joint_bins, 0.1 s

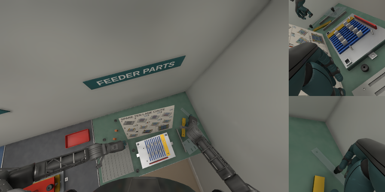R joints -28 37 -18 102 161 49 -100, 323 -367 106, 1 -2 -100, 85 -52 2, 27, tips 16 18 107, 16 76 108, 6 43 74, -10 40 66. L joints -5 66 -71 117 27 -17 -14, 131 179 137, 0 0 -100, -21 98 0, 13, tips 15 -33 124, 21 -61 125, 4 -60 125, -13 -61 122. Torso joints 733. Base. Head 0 69. Camera 216 0 992, 36 0 -93, 0 -100 0

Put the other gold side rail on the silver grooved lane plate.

130 140 120 129 132 118 116 71 128 128 128 128 128 128 128 128 128 128 128 128 128 128 128 128 128 128 128 32 128 128 128 128 128 128 128 128 128 128 128 128 128 128 128 128 128 128
